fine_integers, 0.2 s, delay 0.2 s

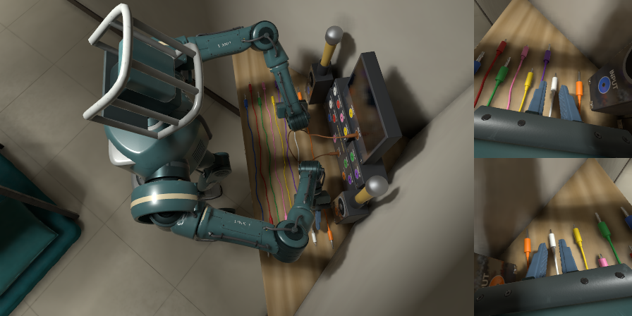R 463 -262 847, 1 -77 -64, -100 -1 1, 21. L 453 238 848, 0 78 -63, 100 0 -1, 23. Base. Camera 247 -410 1981, -1 35 -94, 99 -10 -5
46291,-26230,84730,17144,-16882,7940,2146,45268,23805,84752,-16936,-16827,-8039,2348,0,0,0

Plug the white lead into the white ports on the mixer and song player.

46529,-28474,82486,17139,-16879,7939,2146,45785,25951,82407,-16944,-17067,-7819,2348,12,-1,0
